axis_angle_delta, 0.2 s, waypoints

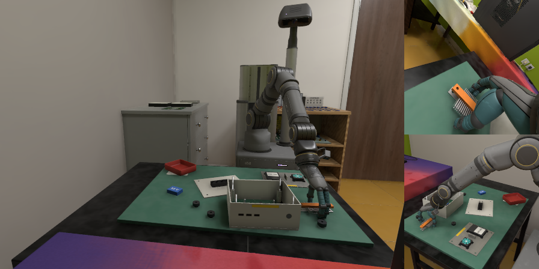R 580 138 684, 0 0 -100, 99 14 0, 58, tips 13 5 105, 20 74 105, 5 76 105. Base. Camera 1182 -65 1010, -96 -19 -21, -20 98 0

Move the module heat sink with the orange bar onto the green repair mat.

position: 0.0 0.0 1.2; rotation: 0.05 -0.49 -0.87 0.1; gripper: 5.9; thumb: 0.0 -0.1 0.0; index: 0.0 -0.1 0.0; middle: 0.0 0.1 0.0
base: 0.0 0.0 0.0
